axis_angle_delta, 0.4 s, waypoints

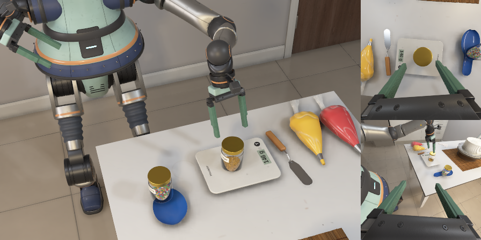R 305 -122 312, 34 76 -55, 92 -40 2, 80. L 597 320 148, 35 5 -94, 17 -98 1, 80. Camera 1558 -73 1182, -70 18 -69, 28 96 -4

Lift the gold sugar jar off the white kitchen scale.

right position: 0.0 0.0 0.0
left position: 3.3 -0.1 -9.3; rotation: 0.07 0.09 -0.99 0.8
